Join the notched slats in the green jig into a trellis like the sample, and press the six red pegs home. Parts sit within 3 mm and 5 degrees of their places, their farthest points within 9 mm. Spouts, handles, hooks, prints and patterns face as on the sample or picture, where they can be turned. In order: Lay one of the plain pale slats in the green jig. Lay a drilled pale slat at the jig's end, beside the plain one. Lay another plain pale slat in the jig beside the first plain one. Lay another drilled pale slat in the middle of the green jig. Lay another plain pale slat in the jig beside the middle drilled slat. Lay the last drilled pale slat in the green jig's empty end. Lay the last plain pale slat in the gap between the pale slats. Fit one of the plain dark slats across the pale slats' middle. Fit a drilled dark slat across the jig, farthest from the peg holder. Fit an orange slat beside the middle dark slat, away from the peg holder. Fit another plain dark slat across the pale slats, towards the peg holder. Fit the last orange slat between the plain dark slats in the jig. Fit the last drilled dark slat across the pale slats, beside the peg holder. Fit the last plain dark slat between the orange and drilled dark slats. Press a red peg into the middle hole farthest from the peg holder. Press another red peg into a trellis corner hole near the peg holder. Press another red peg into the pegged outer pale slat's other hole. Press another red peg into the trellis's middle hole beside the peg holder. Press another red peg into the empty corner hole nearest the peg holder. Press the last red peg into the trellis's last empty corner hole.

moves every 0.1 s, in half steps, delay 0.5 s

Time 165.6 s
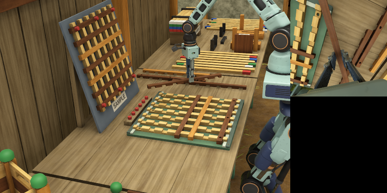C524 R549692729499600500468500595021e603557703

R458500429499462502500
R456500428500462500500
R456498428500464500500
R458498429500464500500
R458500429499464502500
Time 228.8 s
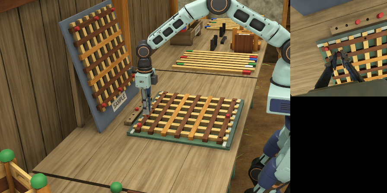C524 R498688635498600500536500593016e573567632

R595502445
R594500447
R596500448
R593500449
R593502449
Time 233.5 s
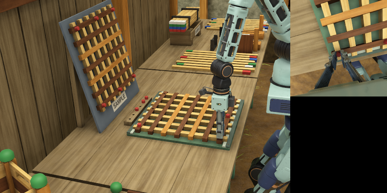C524 R567699596500600500536500593016e597548609

R497468501
R493454505
R484452514
R465468529
R448486545
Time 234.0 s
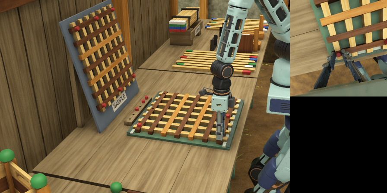C524 R567699596500600500536500593028e598547610

R433496556
R425500563
R421500567
R421502567
R422500566
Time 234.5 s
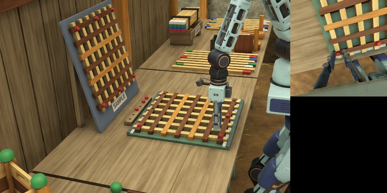C524 R562689601500600500536500593028e602543617

R421500567
R423500567
R421500567
R422500566
R422500566
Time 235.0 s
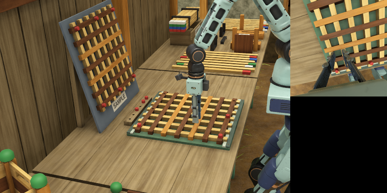C524 R541689619500600500536500593028e592549626

R422500566
R423502567
R421502567
R421500567
R421500567
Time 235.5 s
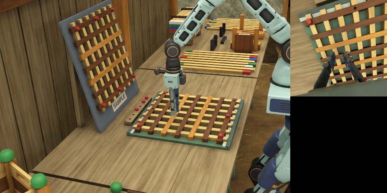C524 R519688637501600500536500593028e581559635

R424502565
R425504563
R431508557
R447514543
R468518527
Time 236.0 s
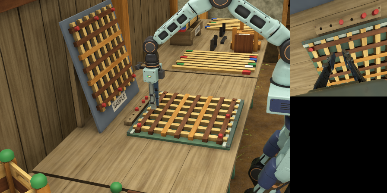C524 R498689656501600500536500593028e570574644

R484510514
hold
R498500499
hold
R498500499499500502500
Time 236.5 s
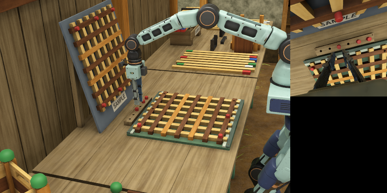C524 R481691671501600500536500593028e561595650

hold
R500508500
R498528499
R500540500
R500540500
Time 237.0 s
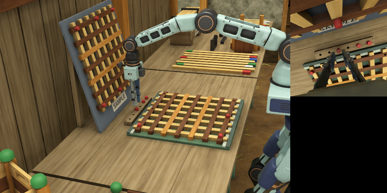C524 R480692672500600500536500593028e561595651

R499528502
hold
hold
R500498500500500500480
hold
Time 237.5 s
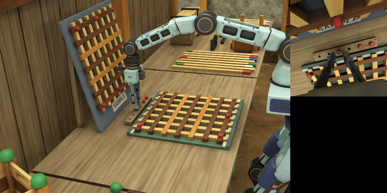C524 R480698672499600500536501593028e560599651

hold
hold
hold
hold
hold
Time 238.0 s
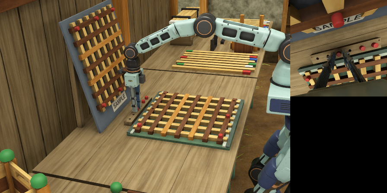C524 R479701672499600500536501593028e560600651

hold
R500498500
R500484500
R501466498
R505452498
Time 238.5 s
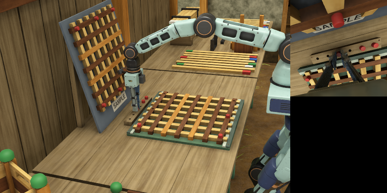C524 R480701672499600500536501593016e560600651

R514448498
R532458498
R548480498
R567498496
R574508495
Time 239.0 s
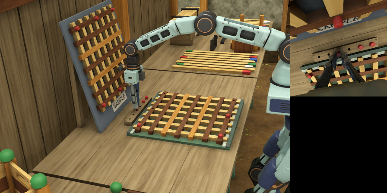C524 R480694672499600500536501593016e561596651

R558516496
R538522497
R516516499
hold
hold
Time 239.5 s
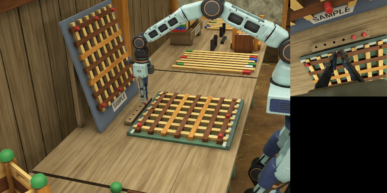C524 R494689671499600500536501593016e569577650

hold
R500504500
R500508500
R500510500
R500510500
R500512500
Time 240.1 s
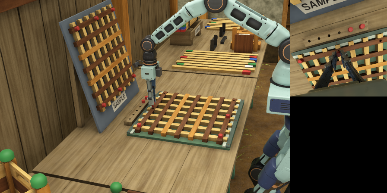C524 R499693670499600500536500593016e571575651

R498514499
R498510499
hold
R500504500
hold
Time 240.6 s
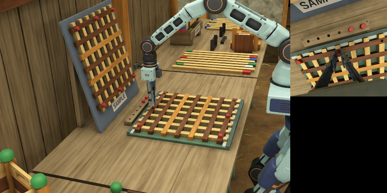C524 R499695670499600500536500593016e570577651

R500506500
R500510500
R500516500
R501520498
R501520498
R501524498
R501526498
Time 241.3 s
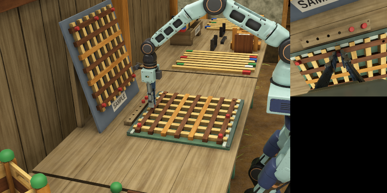C524 R499696671499600500536500593016e570577651

hold
hold
R501512498
R501504498
R501498498
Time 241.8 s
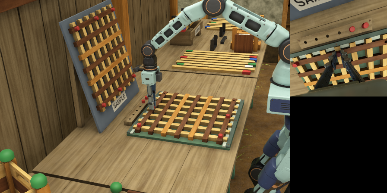C524 R499699671499600500536500593016e569579651

R501494498
R500492500
hold
hold
hold
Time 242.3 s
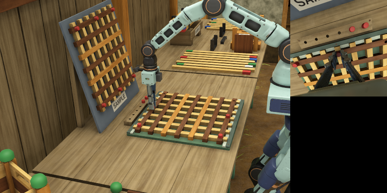C524 R499699671499600500536500593016e569578651

R500502500
R500506500500500500512
R500506500
hold
hold
R500498500
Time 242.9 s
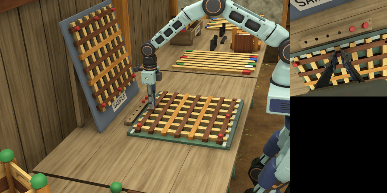C524 R499699671499600500536500593016e569578651

R500484500
R500466500
R496460507
R491464518
R479478541
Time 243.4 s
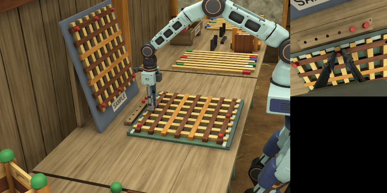C524 R499699671499600500536500593028e569579651

R468492562
R462502575
R462506575
R469508561
R479510541
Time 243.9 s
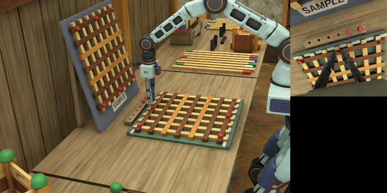C524 R497690675499600500536500593028e570577653

R488504519
hold
hold
R500500500
R500504500
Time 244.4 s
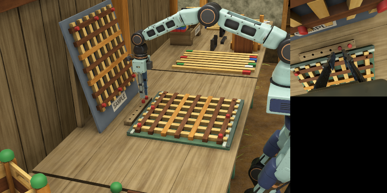C524 R488692692500600499536501593028e565594661

R500520500
R499536502
R497540501
R500534500
R500520500
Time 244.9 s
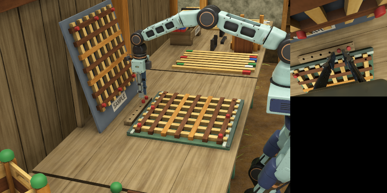C524 R488692693499600500536500593028e565594661

hold
hold
R500500500500502500480
hold
R500500500500500500500
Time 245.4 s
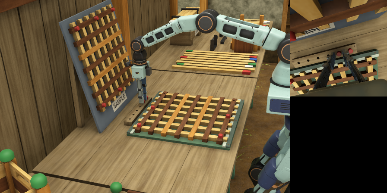C524 R488701693500600500536500593028e564599662

hold
hold
hold
R500498500
R500482500
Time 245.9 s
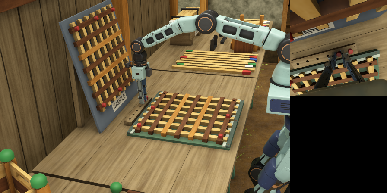C524 R487701693500600500536500593017e564600662

R502466501
R507452504
R515446510
R533458524
R552478538
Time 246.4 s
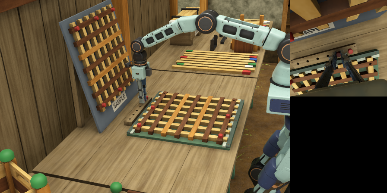C524 R487699693499600500536500593016e564598662

R569494549
R577500555
R576506554
R570512552
R552518538
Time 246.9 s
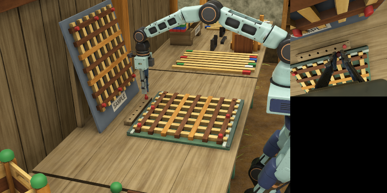C524 R494688698499600500536500593016e570587664

R531520523
R513514509
hold
hold
R500500500
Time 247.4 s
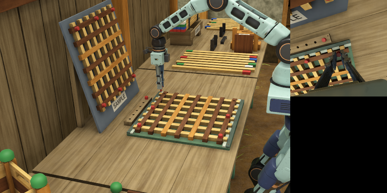C524 R513691712499600500536501593016e579578671

hold
R500504500
R500508500
R500510500
R500510500
R500512500
R500514500
